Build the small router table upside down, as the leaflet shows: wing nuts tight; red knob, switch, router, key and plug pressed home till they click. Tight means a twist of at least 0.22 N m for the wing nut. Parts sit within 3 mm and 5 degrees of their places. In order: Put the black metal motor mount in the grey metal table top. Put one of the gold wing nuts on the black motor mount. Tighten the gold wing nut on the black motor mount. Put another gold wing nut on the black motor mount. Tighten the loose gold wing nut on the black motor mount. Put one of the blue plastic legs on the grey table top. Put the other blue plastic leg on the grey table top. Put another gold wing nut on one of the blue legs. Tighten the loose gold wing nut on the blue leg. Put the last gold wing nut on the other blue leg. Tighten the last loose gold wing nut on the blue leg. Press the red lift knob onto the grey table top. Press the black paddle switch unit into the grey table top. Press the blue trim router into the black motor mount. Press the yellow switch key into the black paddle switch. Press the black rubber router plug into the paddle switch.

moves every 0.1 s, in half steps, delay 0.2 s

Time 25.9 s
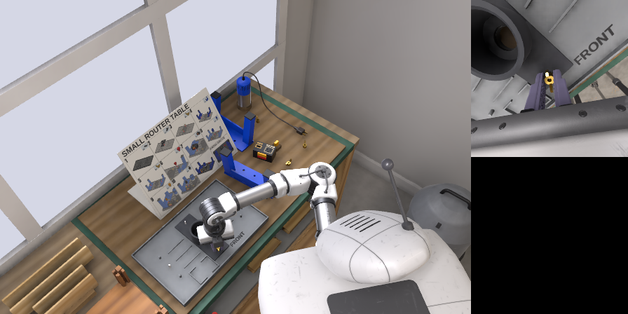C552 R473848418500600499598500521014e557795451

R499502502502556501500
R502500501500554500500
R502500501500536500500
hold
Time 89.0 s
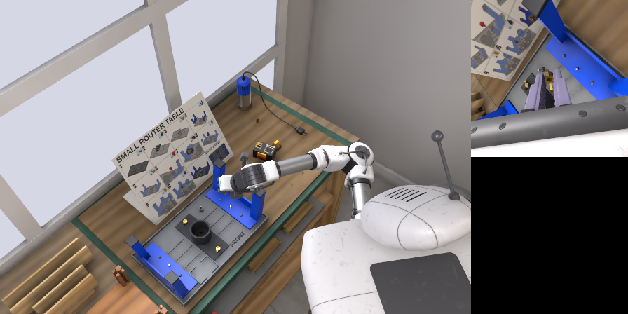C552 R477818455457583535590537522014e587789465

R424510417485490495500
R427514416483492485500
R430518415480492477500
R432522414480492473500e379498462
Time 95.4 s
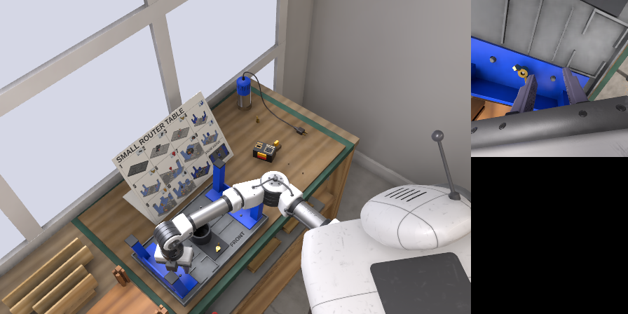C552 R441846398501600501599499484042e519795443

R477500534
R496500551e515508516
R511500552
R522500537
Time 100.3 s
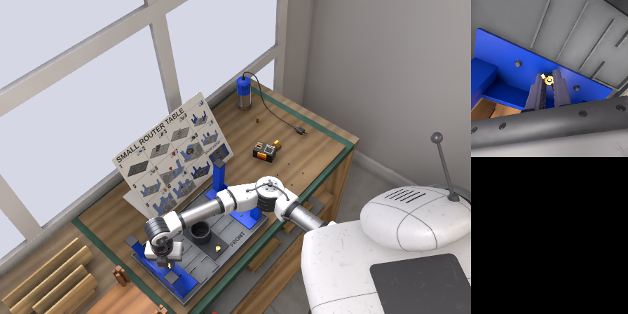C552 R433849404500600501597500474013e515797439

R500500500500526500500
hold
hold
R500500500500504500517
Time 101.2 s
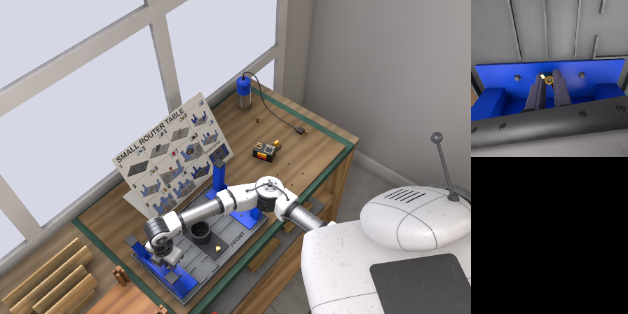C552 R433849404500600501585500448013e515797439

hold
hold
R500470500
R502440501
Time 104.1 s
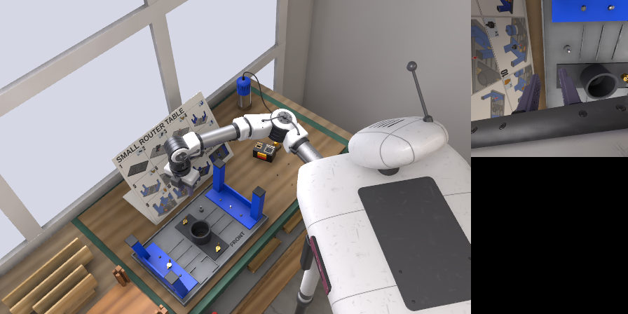C552 R446826465501600501587500450030e528779495

B522495503
hold
hold
hold
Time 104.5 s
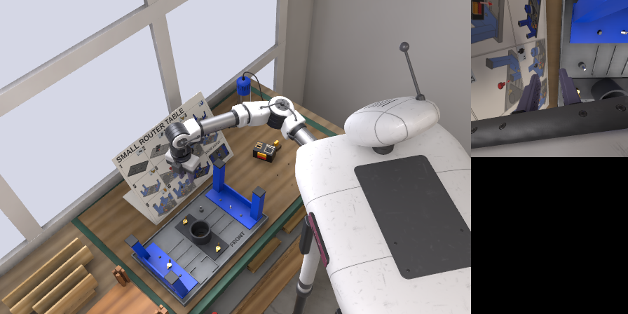C552 R446826477501600501587500451030e527779511

hold
hold
hold
hold
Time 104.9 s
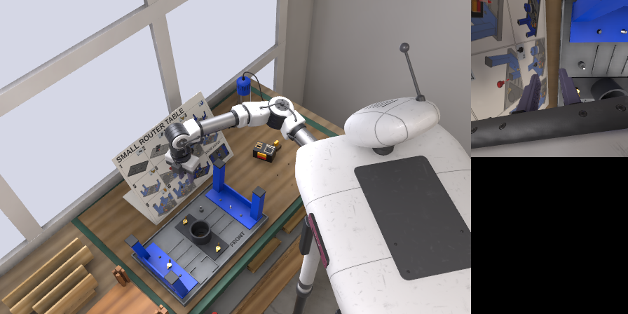C552 R446826476501600501587500451030e527779510

R512492520502486508500
R523486542507470517500
R530482553513458523500
R531486556518454526500
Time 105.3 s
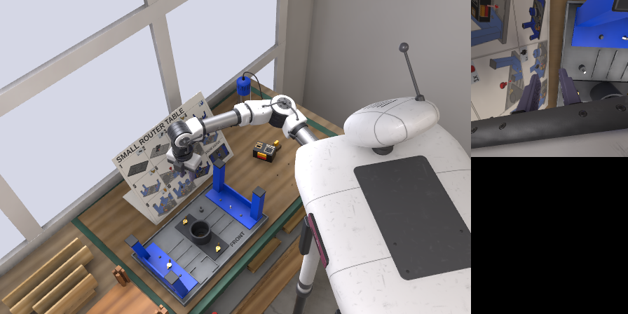C552 R448824480494600503592506461030e533779514

R530490555522454526500
R531494553525454525497
R530494550530452521500
R528494549533454518500
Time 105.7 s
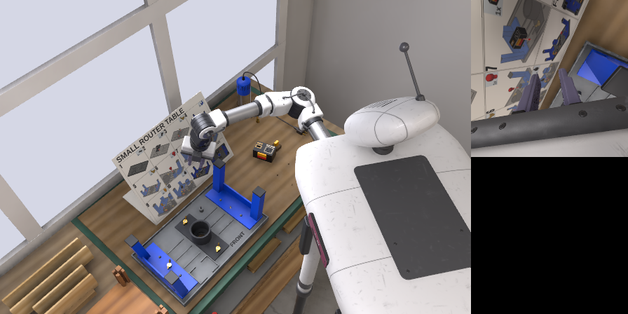C552 R454822490476596511596525492030e546778521

R529494547535456515500
R529496547537456511500
R532498547537456504500
R532498547539456496500
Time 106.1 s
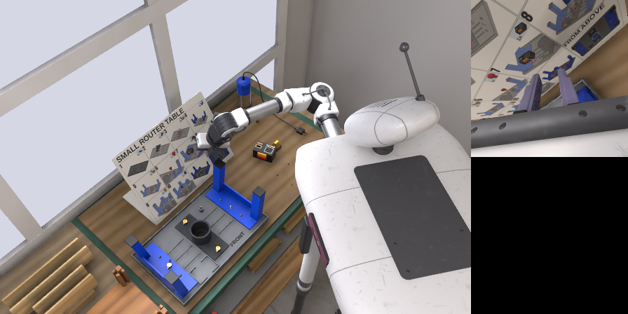C552 R461821502456587524587534537027e567779527

R533498545536456488500
R534500543533456481500
R535502544532456479500
R533502543532456479500
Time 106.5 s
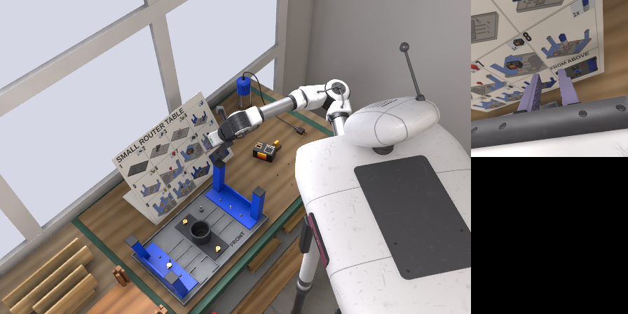C552 R467820510453583530573517567027e576777527

R534502541531454476500
R534500541531454476500
R534502541531456476500
R534502541529456475500
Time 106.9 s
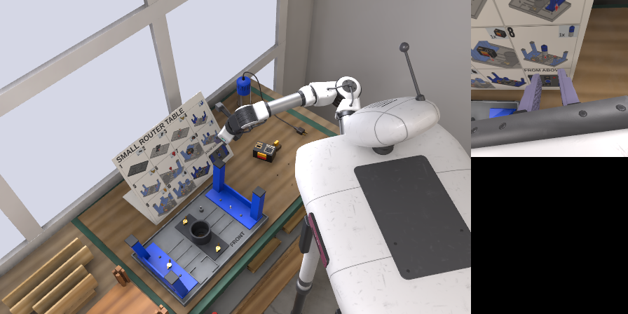C552 R475821521456583535542485589027e588772526

R532502542528454474500
R532502542528454474500
R534504543528456474500
R534504543529456472500
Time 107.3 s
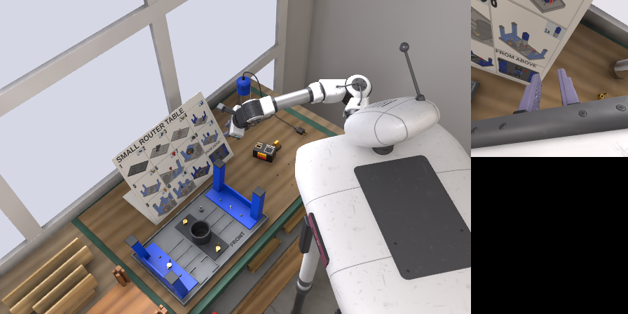C552 R482821529459583538511463592027e593770524

R533506543529454472500
R532506542527454471500
R533506543525456470500e527508496
R533508545525456470500e524524502
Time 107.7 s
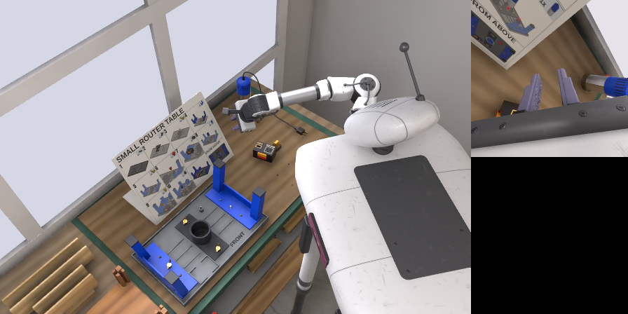C552 R490823539462583542467446577027e601766522

R533510545518456467500e521514500
R533512543511456463500e509496496
R534514539502456462500
R534516539496454461500
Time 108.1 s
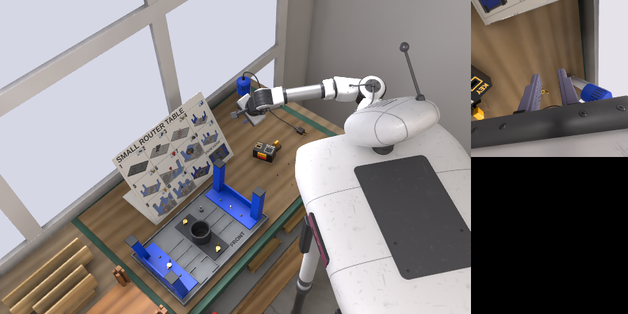C552 R496824547467585542436447556027e605769522

R533518540491454461500
R531520539488454464500
R529522539484454466500
R530526541480452469500
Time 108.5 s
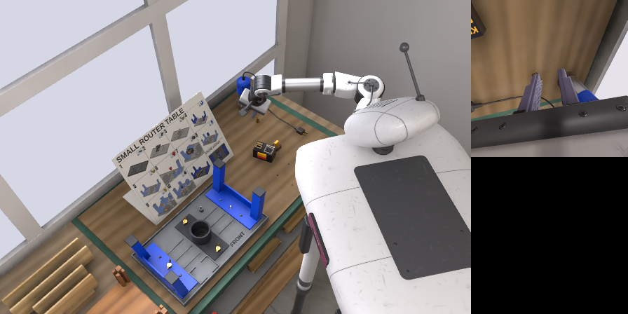C552 R504828557482594528407474528027e603769522

R527532542478452474500
R526538541477454476500
R519542533480460482500
R511542522483466489500
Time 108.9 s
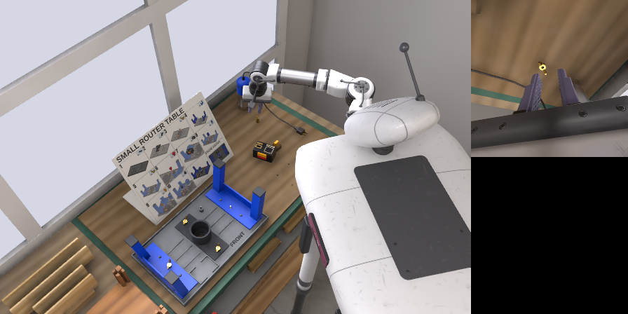C552 R510834565494599510400494500027e598773525

R507538513492480493500
R502530505
R500516500
hold
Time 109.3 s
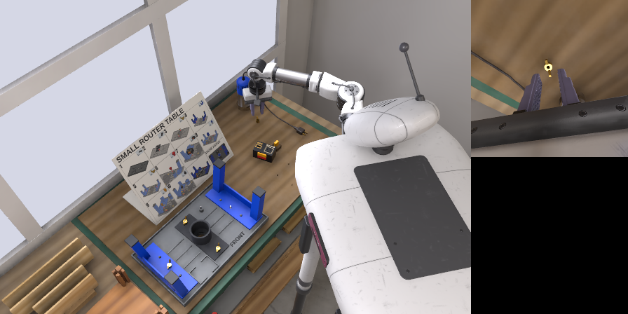C552 R512843569501600500402501480027e591780527

hold
hold
R502518501500502500500
R504536502
R504542502499502502500
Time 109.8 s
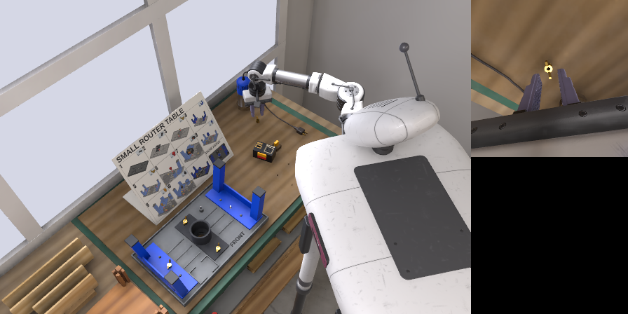C552 R512844569501600500402501481027e591781527

R504534502
R502526501
R499516502
hold
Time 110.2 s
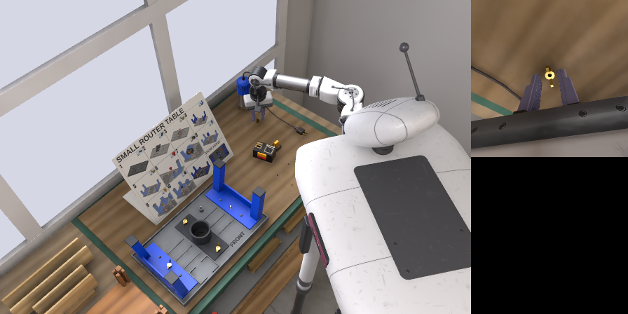C552 R513852569500600500402500482027e592785528

R500502500
R501500498500500500473
hold
R500500500
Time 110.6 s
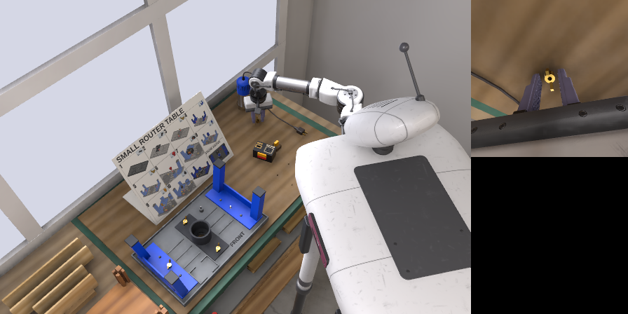C552 R512854569500600500402500482027e592786528

hold
hold
hold
hold
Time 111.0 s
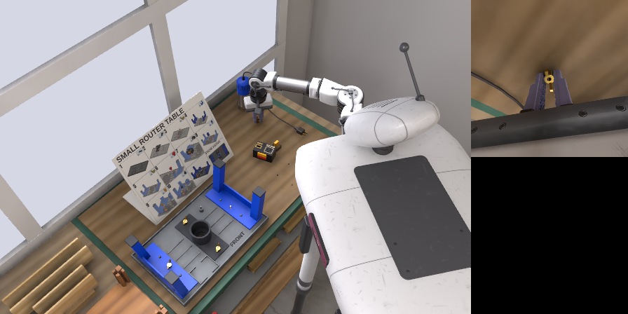C552 R513854569500600500402500482014e592786528

hold
R498474499502500501500
R495448493505500503500
R483436468519500510500
R473444440535500519500
R468452426543498526500
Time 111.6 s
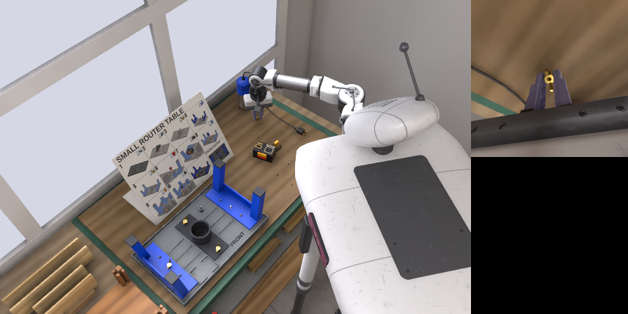C552 R512848569499600502402499482014e593783527

R465460417544496533500
R464464410540496535500e550480479
R466468404532496533500e533490486
R468474399515494522500e510490494
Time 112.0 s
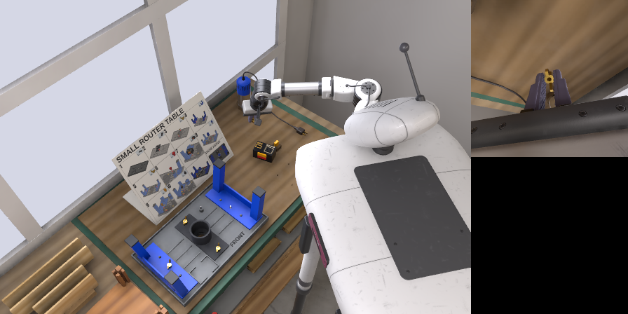C552 R505837552478591534404485478014e608773522

R470480395501494512500e490490501
R473482394493494505500
R474484393489494503500
R474486393488494505500
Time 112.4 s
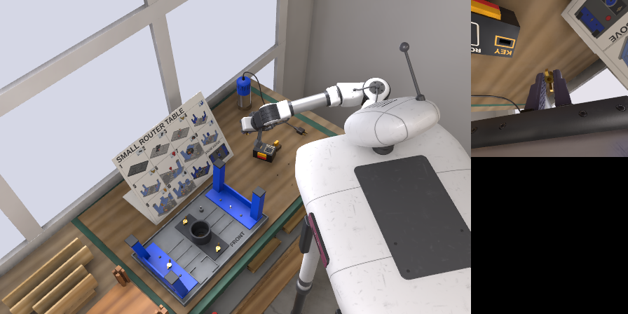C552 R499831532464583541408474473014e608771521

R474488393488494505500
R472490392488492505500
R473494390486492504500
R476500389481494494500
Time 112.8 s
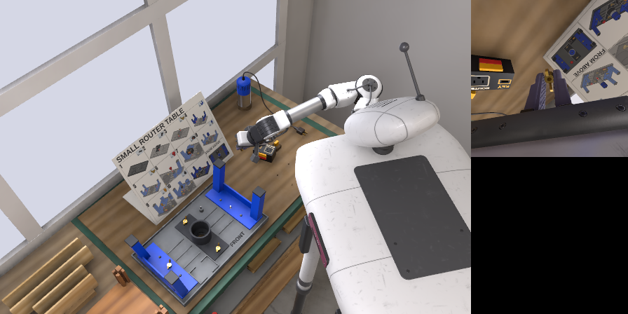C552 R493828509459585533410468471014e600768522

R479506388475494479500
R479516388471494466500e383496502
R480524389470496459500e370504496
R483534397475498457500e369508486
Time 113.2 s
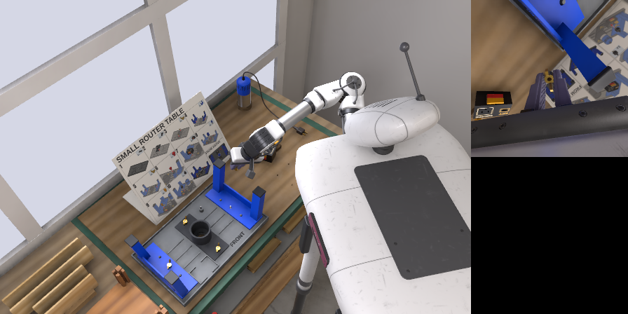C552 R488828486463591520409469471014e584766524

R484542412482498461500e377514479
R488548439488498471500
R494548465494498481500
R499540486
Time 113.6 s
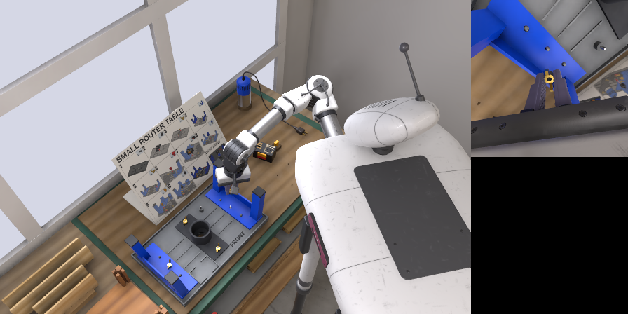C552 R484836462495600501404495473014e552769520

R499528497
hold
R499504502
hold
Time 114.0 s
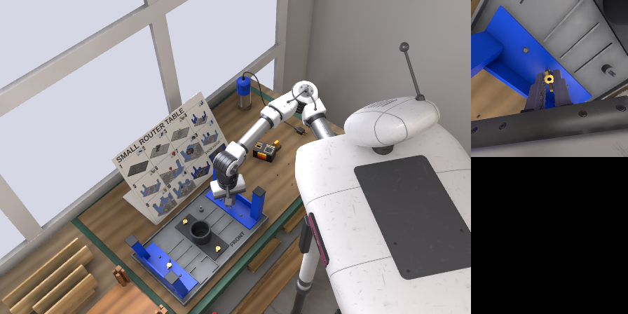C552 R484844460501600500404500472014e549772520

R500500500
R500500500
R502508501
R504516502
R504518502
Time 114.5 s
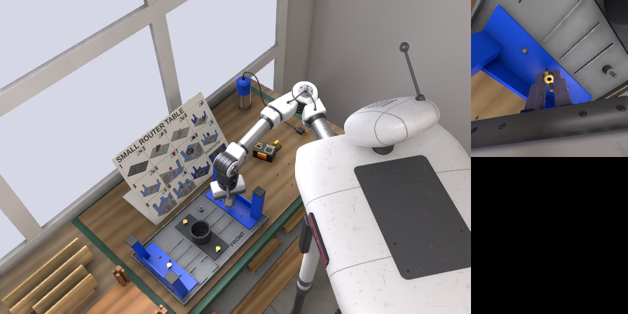C552 R483844460500600500404500472014e549772520

R502516501500504500500
R500516500500524500500
R499506502500546500500
R499502502500556500500
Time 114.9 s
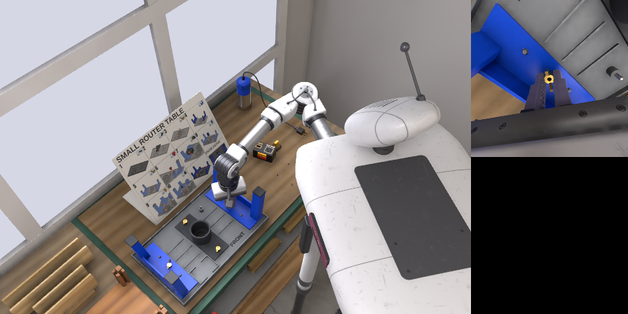C552 R484847460500600500404500473014e549773521

R499502502500556500500
R499502502500536500500
hold
hold
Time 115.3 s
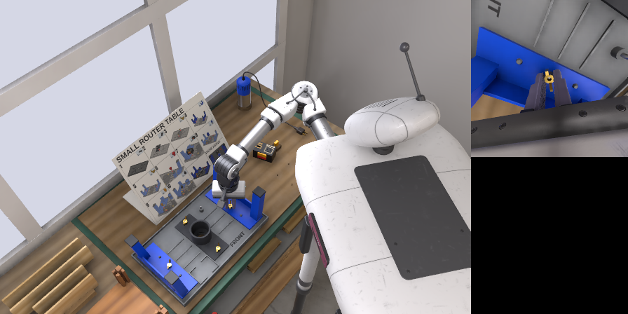C552 R484847460501600500400501510014e549771520

R499502502500500500528
hold
hold
hold
hold
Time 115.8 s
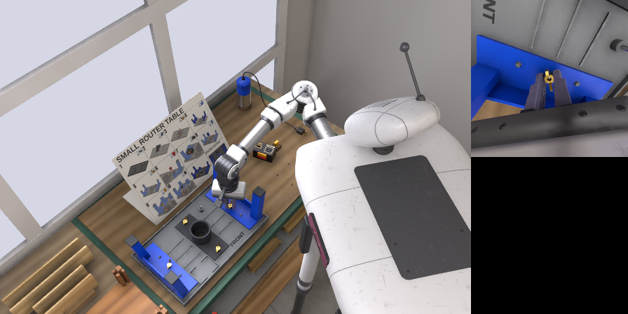C552 R484847460500600500401500515014e549771520

hold
hold
hold
R488490501
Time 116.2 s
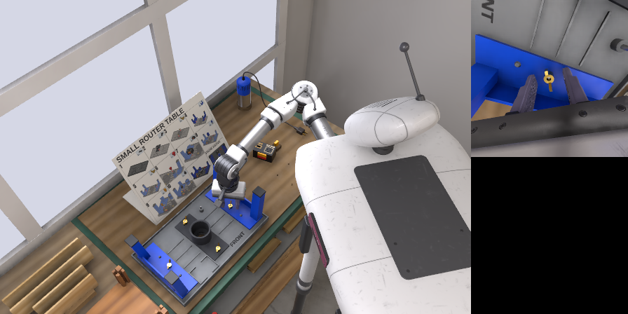C552 R484848460501600500401501515042e549771520

R479480498
R478484481
R480496469
R471502478
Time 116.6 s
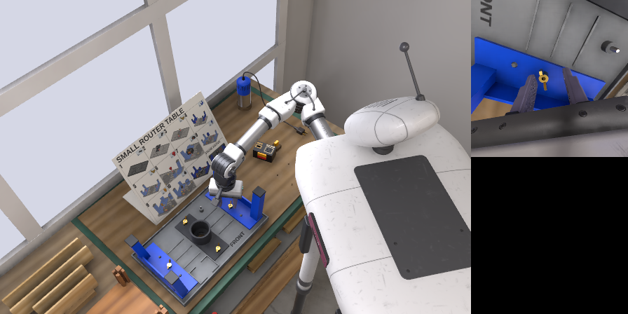C552 R481845459500600500401500515042e547770519

R461500497
R466500516
R480500532
R498500546
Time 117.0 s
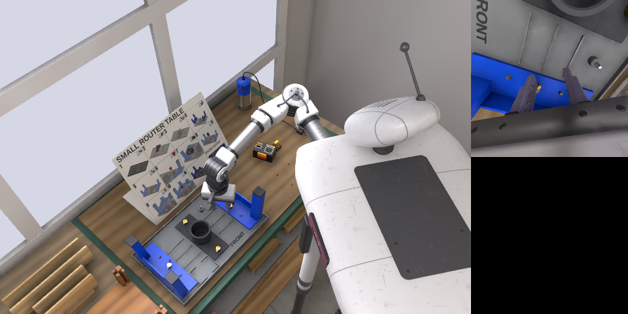C552 R475845456501600500401501515042e540770516

R513500552
R527502538
R535502510
R533500489
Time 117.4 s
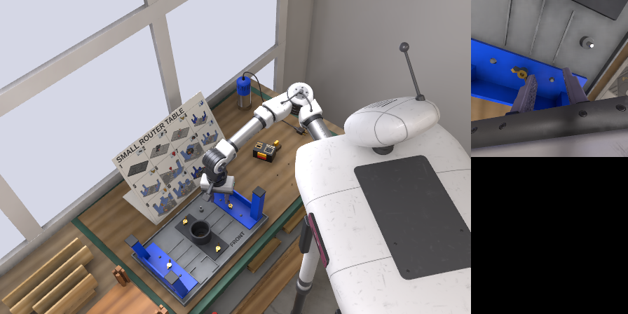C552 R475845466501600500401501515042e545771518

R527500476
R509500457
R494500444
R477500454
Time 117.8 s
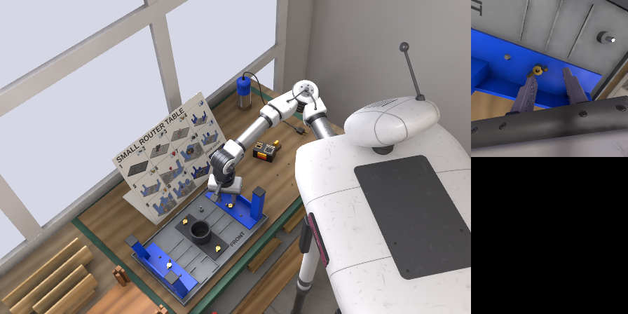C552 R481845462500600500401500515042e548770519

R468500480
R465502502
R469500515
R484500539
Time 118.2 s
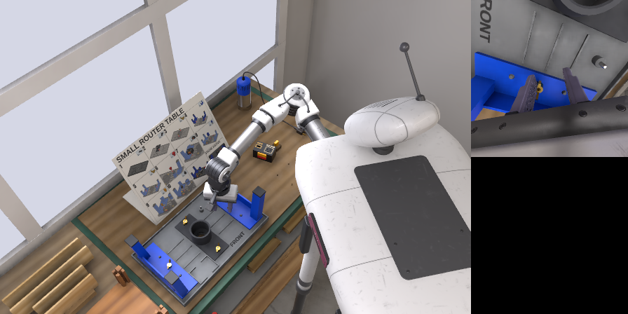C552 R476845456501600500401501515042e540771516

R503500558
R518502551
R528502529
R534500505
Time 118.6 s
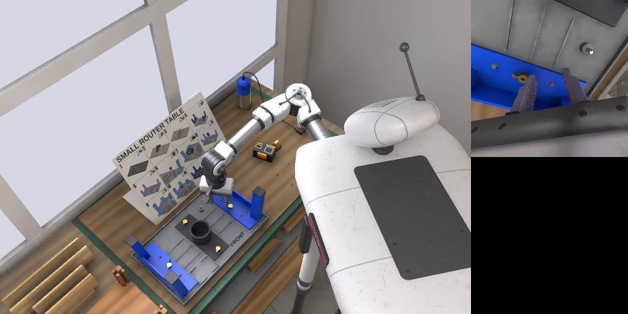C552 R475846465500600500401501515042e546771519

R533500489
R524500465
R505500448
R489500449
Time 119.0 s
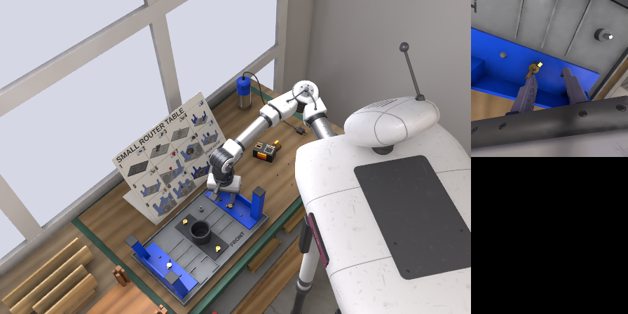C552 R481846464500600500401500515041e549771520

R477500463
R466502486
R462500507
R471500528
